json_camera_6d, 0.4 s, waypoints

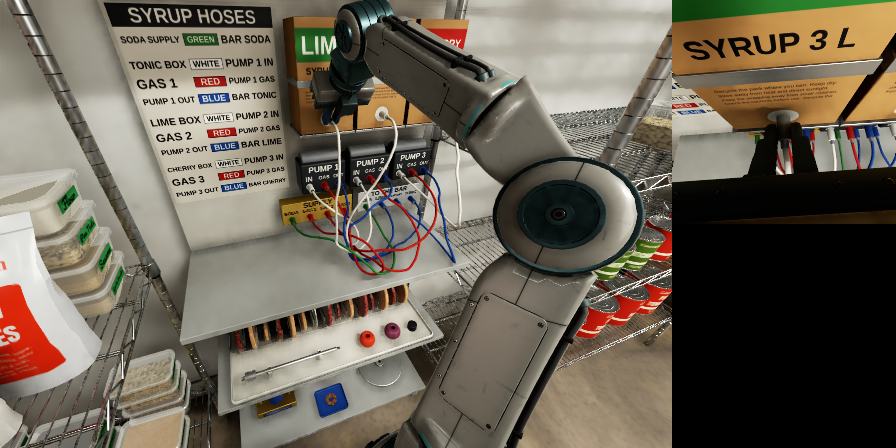R -11 -235 619, -24 21 95, 94 -19 28, 13. Base. Head -23 34. Camera 531, 0 -83 -56
{"arm": {"position": [-0.011, -0.235, 0.619], "rotation": [-0.238, -0.960, 0.148, 0.942, -0.191, 0.277], "gripper": 0.013}, "base": [0.000, 0.000, 0.000], "head": [-0.405, 0.594]}

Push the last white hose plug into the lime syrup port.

{"arm": {"position": [-0.011, -0.236, 0.618], "rotation": [-0.239, -0.960, 0.148, 0.941, -0.191, 0.278], "gripper": 0.024}, "base": [0.000, 0.000, -0.001], "head": [-0.404, 0.595]}
